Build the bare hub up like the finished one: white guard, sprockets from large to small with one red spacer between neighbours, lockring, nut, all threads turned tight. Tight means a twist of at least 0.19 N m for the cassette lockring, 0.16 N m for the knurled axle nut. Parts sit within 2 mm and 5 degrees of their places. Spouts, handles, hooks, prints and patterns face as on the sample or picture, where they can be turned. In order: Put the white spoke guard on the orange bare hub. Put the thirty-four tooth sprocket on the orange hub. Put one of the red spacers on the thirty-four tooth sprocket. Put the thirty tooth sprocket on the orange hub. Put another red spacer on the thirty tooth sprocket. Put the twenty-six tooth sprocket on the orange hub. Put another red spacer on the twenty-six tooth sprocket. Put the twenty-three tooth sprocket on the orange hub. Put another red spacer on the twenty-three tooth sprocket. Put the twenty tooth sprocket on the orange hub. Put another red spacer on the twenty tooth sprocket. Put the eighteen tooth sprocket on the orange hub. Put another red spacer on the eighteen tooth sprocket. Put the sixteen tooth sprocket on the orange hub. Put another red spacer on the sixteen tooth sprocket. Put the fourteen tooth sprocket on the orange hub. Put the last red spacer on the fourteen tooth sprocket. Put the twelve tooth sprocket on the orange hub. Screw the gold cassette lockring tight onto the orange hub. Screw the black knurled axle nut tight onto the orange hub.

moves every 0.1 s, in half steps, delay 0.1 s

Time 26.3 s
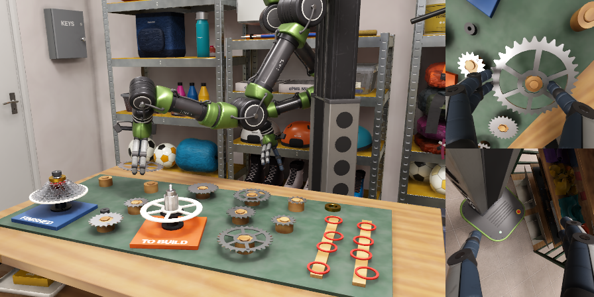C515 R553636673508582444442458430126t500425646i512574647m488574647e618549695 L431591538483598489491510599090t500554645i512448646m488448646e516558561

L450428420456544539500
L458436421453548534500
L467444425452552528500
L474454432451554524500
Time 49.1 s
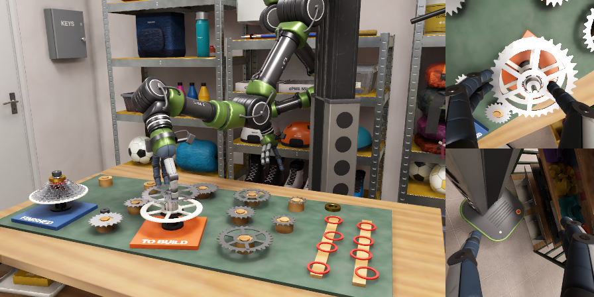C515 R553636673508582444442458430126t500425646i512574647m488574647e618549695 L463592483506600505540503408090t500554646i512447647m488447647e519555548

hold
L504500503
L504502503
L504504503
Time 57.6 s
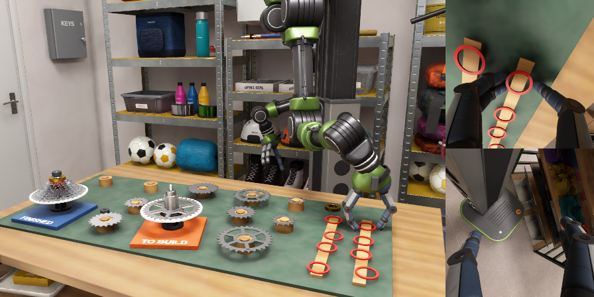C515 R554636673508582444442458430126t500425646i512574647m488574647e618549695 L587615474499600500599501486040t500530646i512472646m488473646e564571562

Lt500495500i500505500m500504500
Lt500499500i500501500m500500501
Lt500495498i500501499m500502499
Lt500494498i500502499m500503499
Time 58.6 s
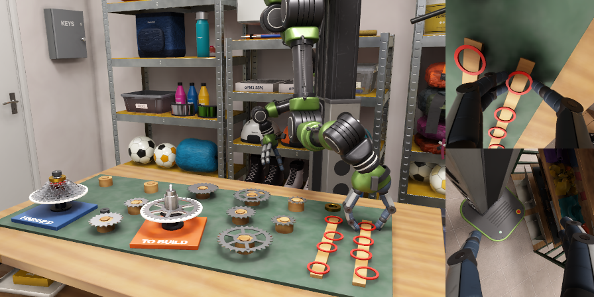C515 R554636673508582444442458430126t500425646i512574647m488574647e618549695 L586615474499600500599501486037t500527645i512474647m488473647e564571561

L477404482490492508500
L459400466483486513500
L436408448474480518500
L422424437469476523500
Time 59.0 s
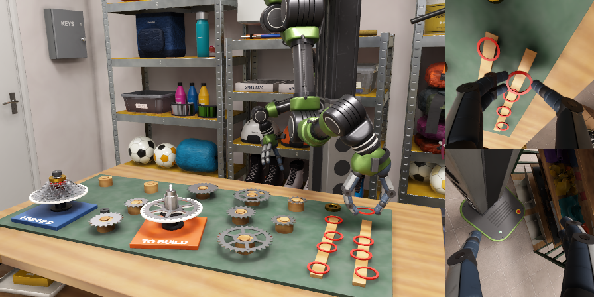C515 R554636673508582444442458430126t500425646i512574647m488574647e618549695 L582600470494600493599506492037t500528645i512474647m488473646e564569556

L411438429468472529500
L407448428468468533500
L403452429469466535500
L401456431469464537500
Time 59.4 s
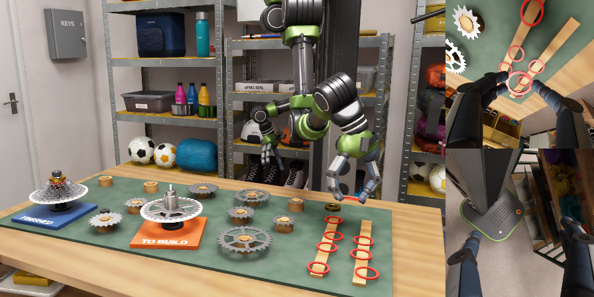C515 R554636673508582444442458430126t500425646i512574647m488574647e618549695 L566589456481594472597522506037t500528645i512474647m488473646e561567549

L398458435472460540500
L395460438474458542500i500503499
L396462444480456543500t500495499i500504499m500505499
L400466449482454543500
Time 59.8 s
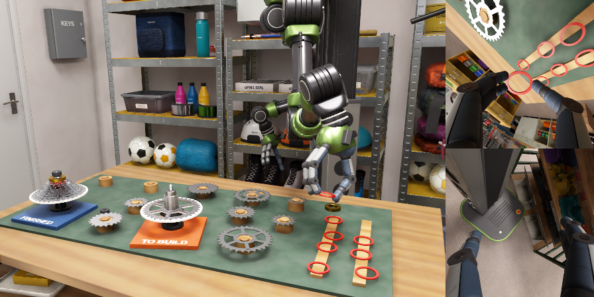C515 R554636673508582444442458430126t500425646i512574647m488574647e618549695 L548582444469581450586546523037t500528645i512474647m488473646e558565544

L402470458488452545500
L405472464492450545500
L410478471496450544500
L415482478500450543500
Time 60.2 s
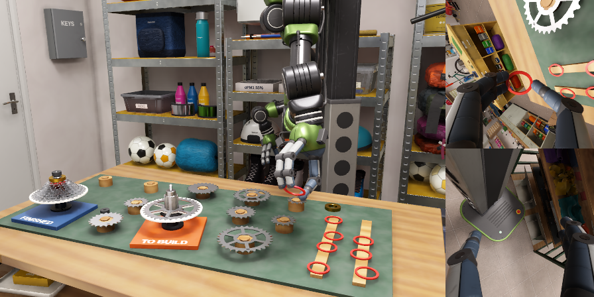C515 R554636673508582444442458430126t500425646i512574647m488574647e618549695 L530576435467569435560568541037t500527645i512474646m488474646e553563540

L417488487505450542500
L420492493509450542500t500496499i500503499m500504499
L421496500513448541500
L424500506517448538500
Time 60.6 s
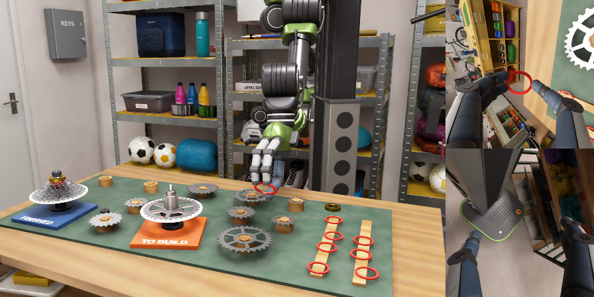C515 R554636673508582444442458430126t500425646i512574647m488574647e618549695 L516574432471562427526578557037t500528645i512474646m488474646e549561538

L424504517522448535500
L427506523526450533500t500495499m500505499
L427510533531450532500i500504499
L428512540533450530500
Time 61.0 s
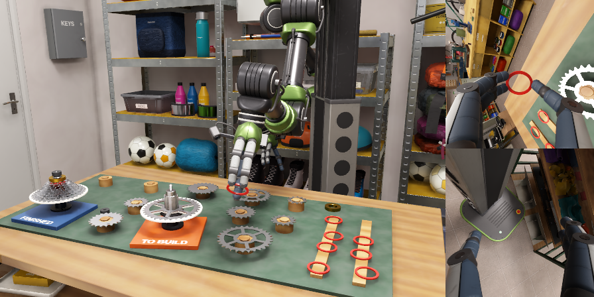C515 R554636673508582444442458430126t500425646i512574647m488574647e618549695 L502576435481567429490571570037t500528645i512474646m488474646e544559536

L428514550536448527500
L428516558540450524500
L429514568545450520500
L429512575548452517500
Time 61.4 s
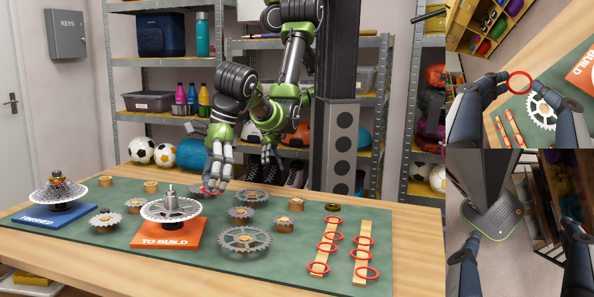C515 R554636673508582444442458430126t500425646i512574647m488574647e618549695 L489579443490580440457550575036t500528645i512474646m488474646e538557535

L430512583550452513500
L430508591551454509500
L431504599554456506500
L434504606556458504500
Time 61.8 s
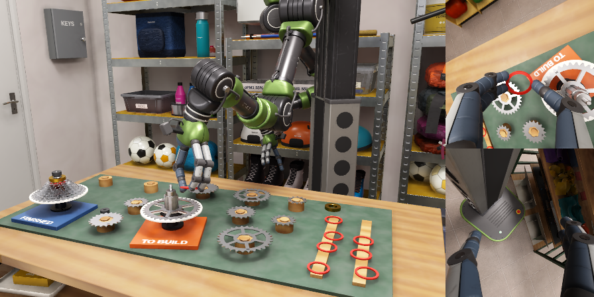C515 R553636673508582444442458430126t500425646i512574647m488574647e618549695 L477581458497594465432524570036t500528645i512474646m488474646e532554535

L440516603553462500500
L449530592547468498500
L468540563533478498500
L486540532t500496499i500502500m500504499
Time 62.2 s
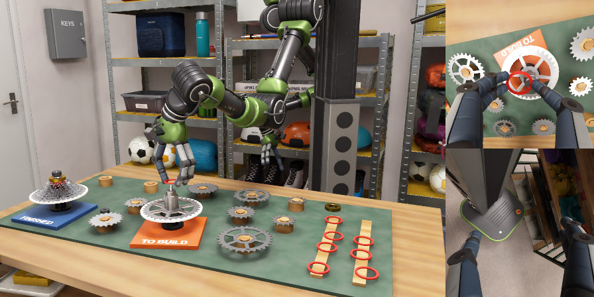C515 R553636673508582444442458430126t500425646i512574647m488574647e618549695 L466585476501600495418504557036t500528645i512474646m488474646e528553536

L500528510
hold
hold
L502498502
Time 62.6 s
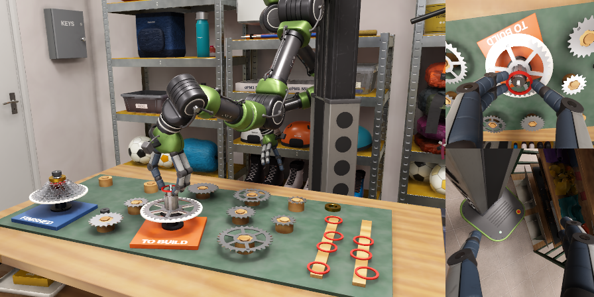C515 R553636673508582444442458430126t500425646i512574647m488574647e618549695 L465590478502600500416501555037t500528645i512474646m488474646e529554536

hold
hold
L502504500
L502510500
L502512500
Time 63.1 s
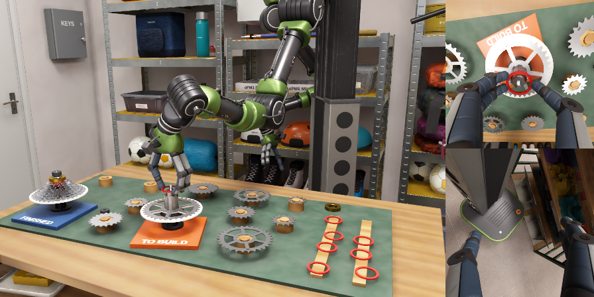C515 R553636673508582444442458430126t500425646i512574647m488574647e618549695 L465591478501600500416501555037t500527645i512474647m488474646e529554537

L502512502
L502512502
L502516502
L502522502
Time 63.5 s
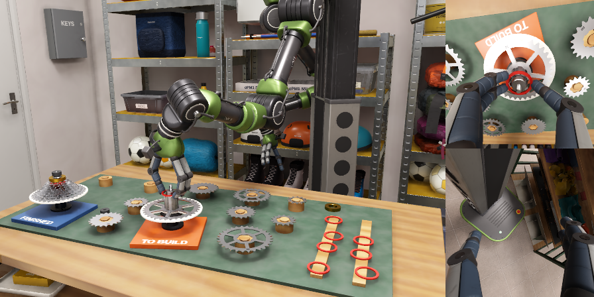C515 R553636673508582444442458430126t500425646i512574647m488574647e618549695 L465593478501600500416501555037t500527645i512474647m488474646e529554537

L502530502
L502530502
L502526502t500498500m500503500
L501516504t500499500i500501500m500501500
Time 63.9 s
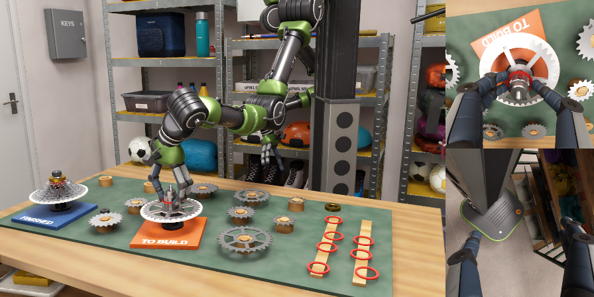C515 R553636673508582444442458430126t500425646i512574647m488574647e618549695 L465599478502600500416501555037t500527645i512474647m488474646e529555537

Lt500501500i500499500m500499500
Lt500502500i500497500m500498500
Lt500504500i500496500m500497500
L502498502t500505500i500495500m500496500
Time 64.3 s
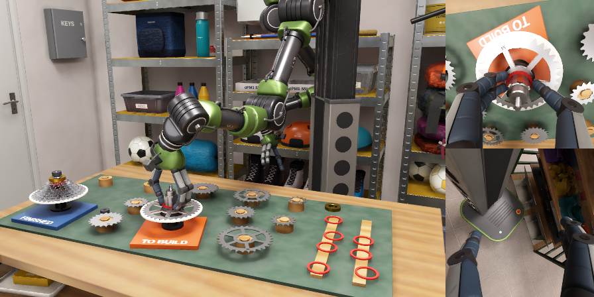C515 R554636673508582444442458430126t500425646i512574647m488574647e618549695 L465600478501600500416501555040t500529645i512472647m488472647e530555538

Lt500508500i500494500m500494500
Lt500507500
Lt500506500
hold
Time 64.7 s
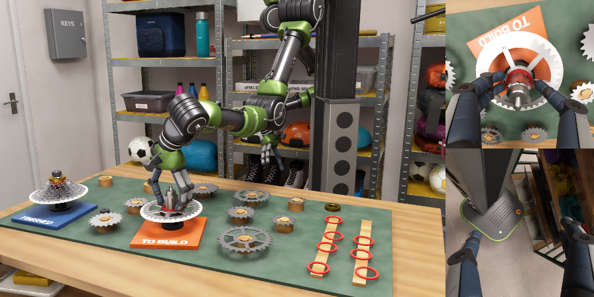C515 R553636673508582444442458430126t500425646i512574647m488574647e618549695 L465600478501600500416501555052t500536645i512467647m488467647e530555538

hold
hold
Lt500499500
Lt500498500
hold
L504498503t500498500
Lt500498500
Lt500499500
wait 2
L504468501t500509500i500491500m500491500
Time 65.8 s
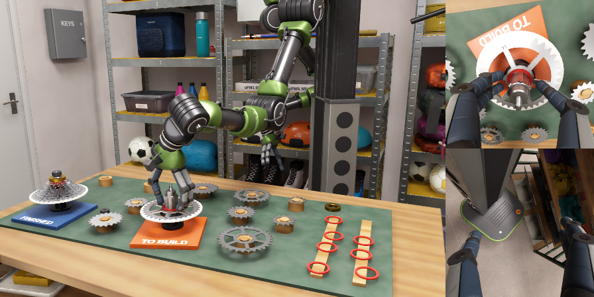C515 R553636673508582444442458430126t500425646i512574647m488574647e618549695 L465600478501600500416501555053t500536645i512466647m488466647e530555538

L509436498500498500500t500520500i500483500m500483500
L523408488498494500500t500525500i500476500m500476500
L542404479500490500500t500524500i500475500m500475500
L565414465500484500500t500519500i500475499m500475499
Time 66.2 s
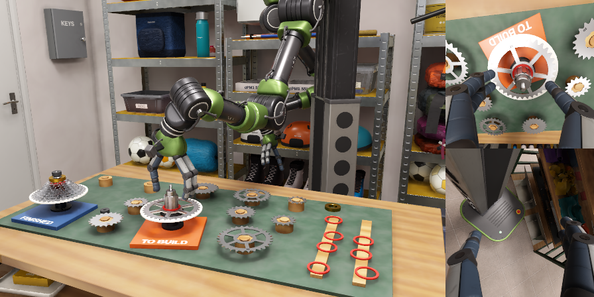C515 R553636673508582444442458430126t500425646i512574647m488574647e618549695 L468587476501600499415502553098t500559646i512444647m488444647e530554536

L582434452500480500500t500513500i500483499
L596456444500476500500t500509499
L602476441500474500500t500504500i500497500
L604492442500474500500t500502500
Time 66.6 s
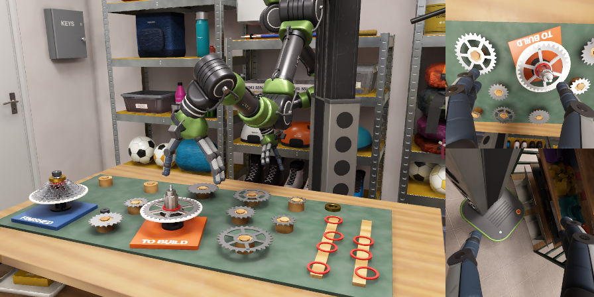C515 R554636673508582444442458430126t500425646i512574647m488574647e618549695 L484578467501600499409501540126t500573645i512427646m488427646e536554532

L604506442500474500500
L602522443500474500500
L595540446500476500500
L579564456500480500500
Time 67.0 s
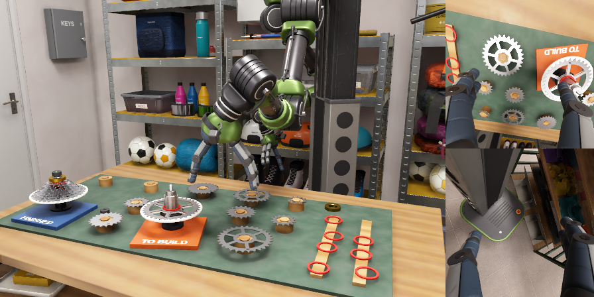C515 R554636673508582444442458430126t500425646i512574647m488574647e618549695 L502582457501600500403501526126t500574646i512427647m488427646e545555529

L559586466498486500500
L534602482498490498500
L516606493
L504586501
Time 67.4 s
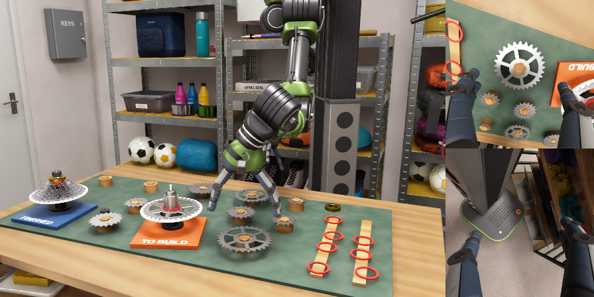C515 R554636673508582444442458430126t500425646i512574647m488574647e618549695 L510598452501600500402501519126t500574646i512427647m488427646e549556531

L501562504
L499532504
hold
hold
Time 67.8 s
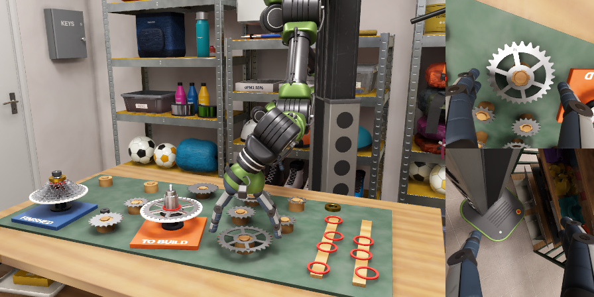C515 R554636673508582444442458430126t500425646i512574647m488574647e618549695 L510607452502600500402502518126t500574646i512427647m488427646e549557532

hold
L500506500500500502500
L500516500
L502520502
L502518502
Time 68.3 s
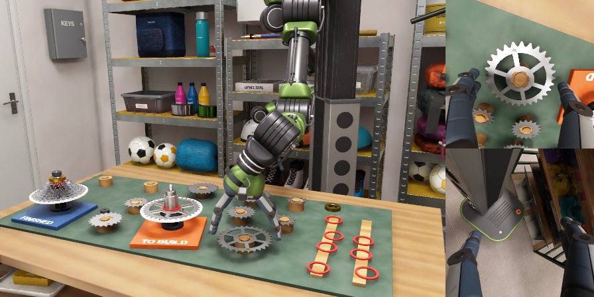C515 R554636673508582444442458430126t500425646i512574647m488574647e618549695 L510609452501600500402501518126t500574646i512427647m488427646e549557532

L502514502
L500508502
hold
L500500502
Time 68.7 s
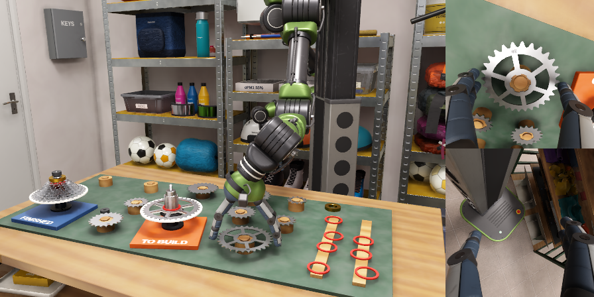C515 R554636673508582444442458430126t500425646i512574647m488574647e618549695 L510611452501600500402501518126t500574646i512427647m488427646e549557532

Lt500496500i500504500m500505500
Lt500489500i500511500m500506500
Lt500490500m500506500
Lt500498500i500504500m500505500
Lt500499501i500502501m500502501
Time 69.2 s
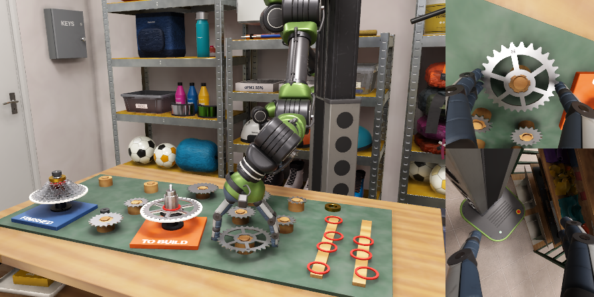C515 R554636673508582444442458430126t500425646i512574647m488574647e618549695 L510612452501600500402501518118t500568645i512433646m488432646e549557532

Lt500495502i500505502m500505502
Lt500491503i500506502
hold
Lt500492502m500505501
hold
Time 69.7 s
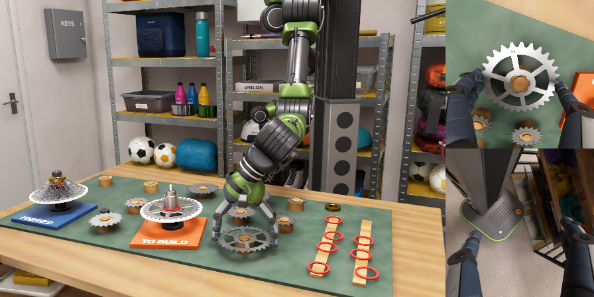C515 R554636673508582444442458430126t500425646i512574647m488574647e618549695 L510611452501600500402501518117t500567646i512433647m488433647e549557532

hold
L498484498
L496466497
L494430499500502500500
L489400506
L472380517500504500500
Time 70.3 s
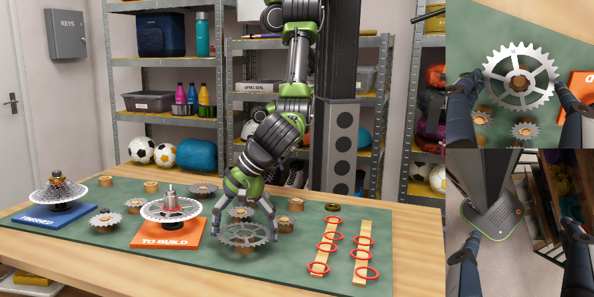C515 R554636673508582444442458430126t500425646i512574647m488574647e618549695 L509604451501600500402501519117t500567646i512433647m488433647e548556531

L453382532500504500500
L430402548500508500500
L410426559500510500500
L396454566500512498500
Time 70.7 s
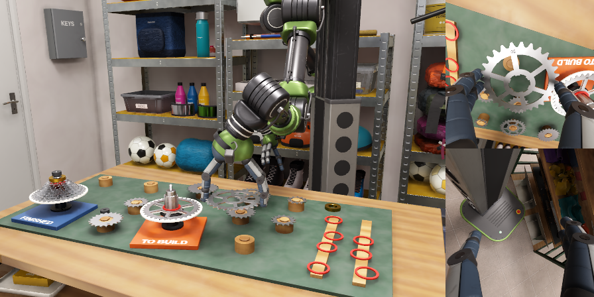C515 R554636673508582444442458430126t500425646i512574647m488574647e618549695 L500585457501600499403501522117t500567646i512433647m488433647e543556531

L389474571500512500500
L387490575502512500500
L387500575502512500500
L396518568500512500500
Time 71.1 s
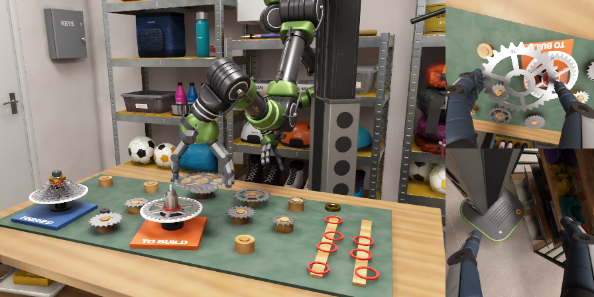C515 R553636673508582444442458430126t500425646i512574647m488574647e618549695 L480581469501600500404501529117t500567646i512433647m488433647e535555535

L410536561500510500500
L444546541500506502500
L474544520
L495530505
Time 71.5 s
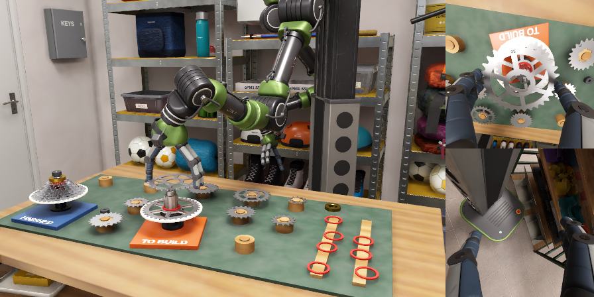C515 R553636673508582444442458430126t500425646i512574647m488574647e618549695 L465587478502600500406502535117t500567646i512433647m488433647e531556539

hold
hold
hold
hold
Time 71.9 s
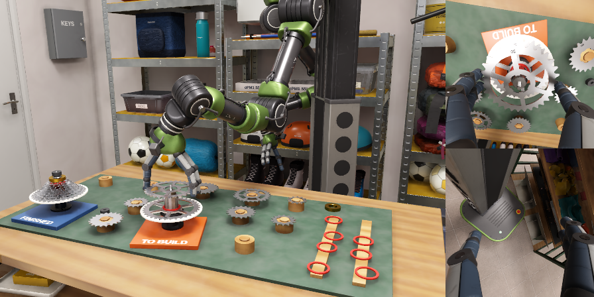C515 R554636673508582444442458430126t500425646i512574647m488574647e618549695 L465590478501600500406501535117t500567646i512433647m488433647e531556539

L502502502
L504508503
L504512503
L504512503
L502512502
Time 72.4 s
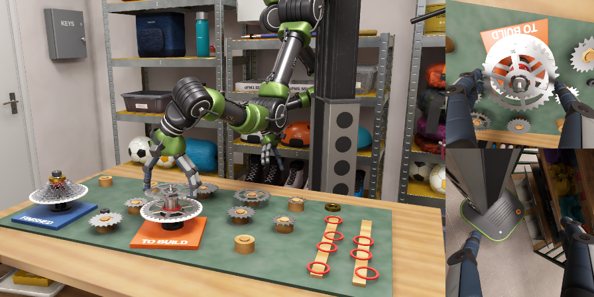C515 R553636673508582444442458430126t500425646i512574647m488574647e618549695 L465592478501600500406501535117t500567646i512433647m488433647e531557540

L502514502
L502522502
L502528502
L502528502i500507502
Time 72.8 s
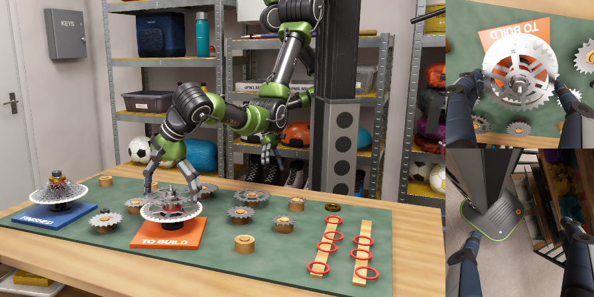C515 R553636673508582444442458430126t500425646i512574647m488574647e618549695 L465596478501600500406501535117t500567646i512433647m488433647e532557540

L502522502t500495501i500506501m500504501
L501512504t500498500i500502500m500501500
L501504504t500501500i500499500m500499500
Lt500502500i500497500m500498500
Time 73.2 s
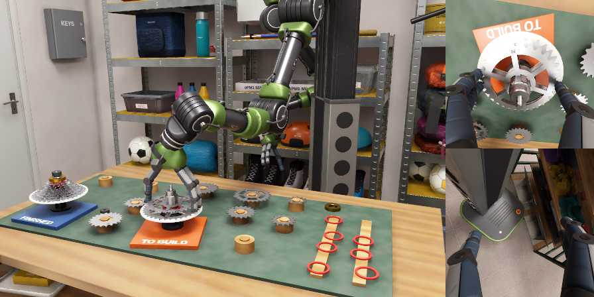C515 R553636673508582444442458430126t500425646i512574647m488574647e618549695 L465600478501600500406501535118t500568645i512433646m488432646e532558541

Lt500503500i500496500m500496500
Lt500504500i500496500m500496500
Lt500504500
hold
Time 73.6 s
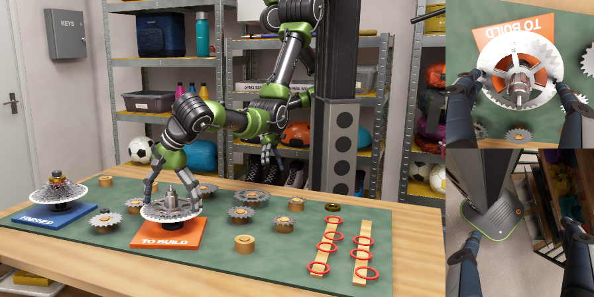C515 R553636673508582444442458430126t500425646i512574647m488574647e618549695 L465600478501600500406501535126t500573645i512427646m488427646e532558541

hold
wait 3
L502464502
L504430501
L523400498498498502500
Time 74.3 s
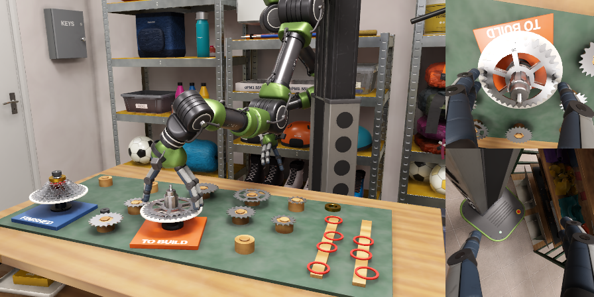C515 R553636673508582444442458430126t500425646i512574647m488574647e618549695 L465595478501600500406501535126t500574646i512427646m488427646e532557540

L550396495495496503500t500496500i500505500m500505500
L585416489493494505500t500488500i500513500m500513500
L613442484493494507500t500488500i500513500
L630468481491492506500t500489500i500512500m500512500
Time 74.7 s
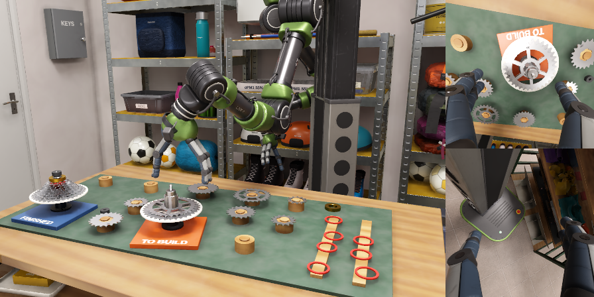C515 R553636673508582444442458430126t500425646i512574647m488574647e618549695 L477580476498600496405499532109t500564646i512438647m488438647e537559540

L634482480491492504500t500489500i500512500m500512500
L633492482491492502500t500489500i500512500m500512500
L633496482489492502500t500489500i500512500m500512500
L633498482489492502500t500489500i500512500m500512500
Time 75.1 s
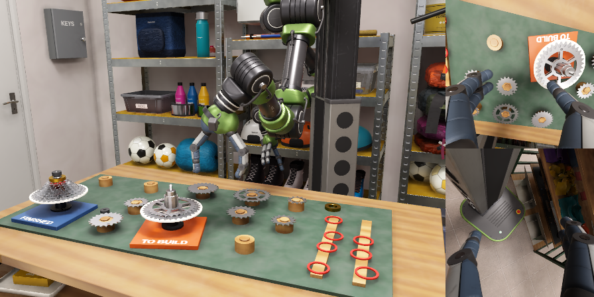C515 R554636673508582444442458430126t500425646i512574647m488574647e618549695 L501578472495599490404498527084t500552646i512451646m488451646e548564544

L634500480490490500500t500489500i500512500m500512500
L634502480490490500500t500489500i500511500m500511500
L634508480488490498500t500490500i500505500m500505500
L632516479490492498500t500495500i500504500m500504500
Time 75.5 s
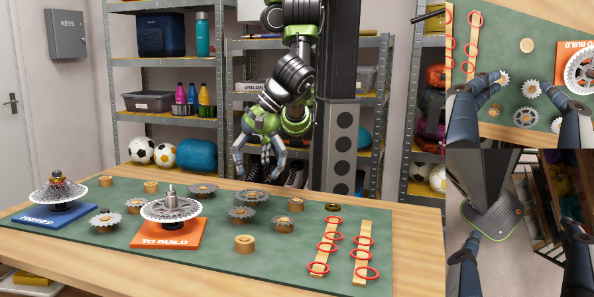C515 R554636673508582444442458430126t500425646i512574647m488574647e618549695 L525579468495598483402499522059t500539646i512463647m488463647e557567548

L630526481493492495500t500499499i500501500m500501500
L626540480495492495500t500496499i500505500m500505500
L619554483499492494500t500498500i500501500m500501500
L606574485507492493500t500494500i500503500m500503500
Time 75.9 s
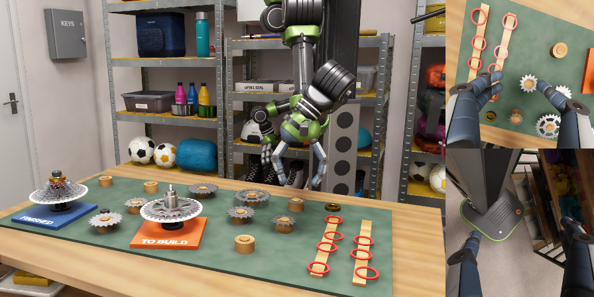C515 R554636673508582444442458430126t500425646i512574647m488574647e618549695 L547585465498598479401501517052t500535645i512466647m488466647e564568551

L590588484515492495500t500501500i500499500m500499500
L568602486523494494500t500501500
L547606490527496497500m500499500
L525588496525498496500
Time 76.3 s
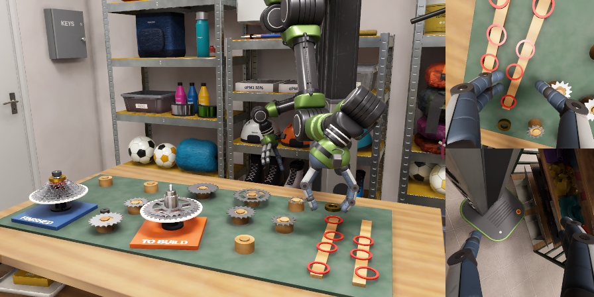C515 R554636673508582444442458430126t500425646i512574647m488574647e618549695 L561602462501600492401502514053t500535645i512466647m488465647e567566548

L510562500516500499500
L502532502508500499500
hold
hold
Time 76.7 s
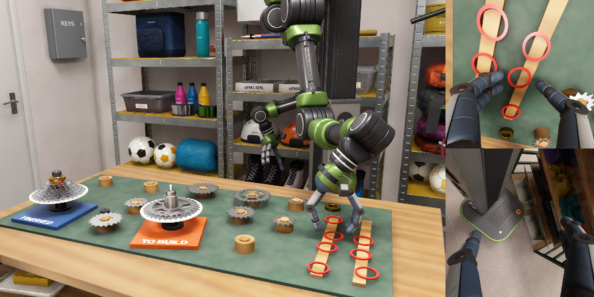C515 R554636673508582444442458430126t500425646i512574647m488574647e618549695 L562611462501600500401501513053t500535645i512466647m488465647e568565545

hold
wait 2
L498498500
L498498500
hold
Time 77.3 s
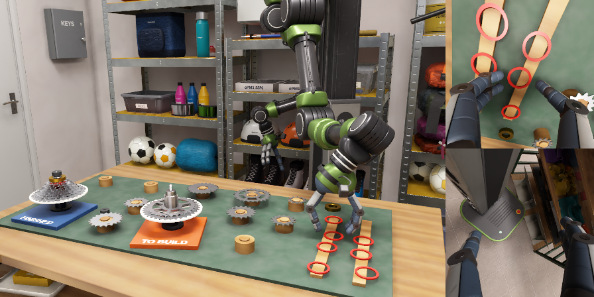C515 R554636673508582444442458430126t500425646i512574647m488574647e618549695 L562611462501600500401501513053t500535645i512466647m488465647e568565545

hold
L500508502
L500516502t500496500i500503500m500503500
L500522502t500498500
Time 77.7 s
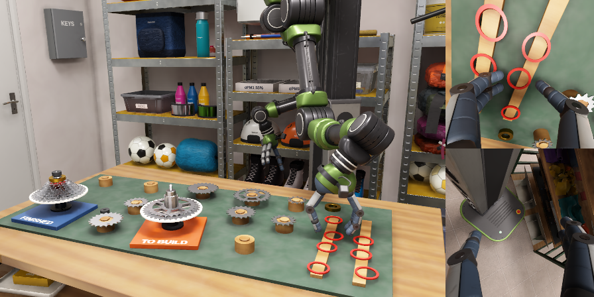C515 R554636673508582444442458430126t500425646i512574647m488574647e618549695 L562612462501600499401501513052t500535645i512466647m488466647e568565545

L500520502t500497500
L500514502t500499500i500501500m500501500
L500508502t500501500
Lt500501500
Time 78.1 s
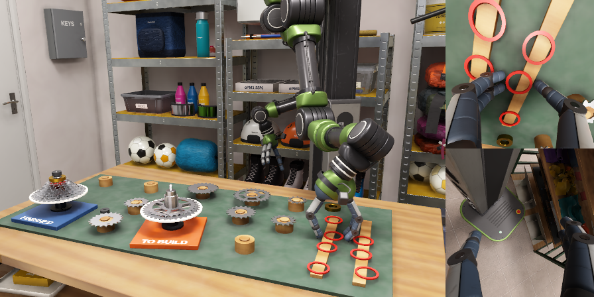C515 R554636673508582444442458430126t500425646i512574647m488574647e618549695 L562615462501600500401501513048t500533645i512468647m488468647e568565545

hold
Lt500496500i500504500m500504500
Lt500495500i500505500m500505500
Li500505500m500505500
Lt500495500i500505500m500505500
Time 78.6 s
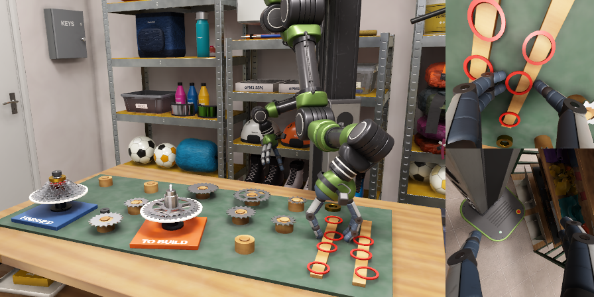C515 R554636673508582444442458430126t500425646i512574647m488574647e618549695 L562615462501600500401501513043t500531645i512471647m488471647e568565545

Lt500495500i500505500m500505500
Lt500498500i500501500m500501500
Lt500494498i500502499m500503499
hold
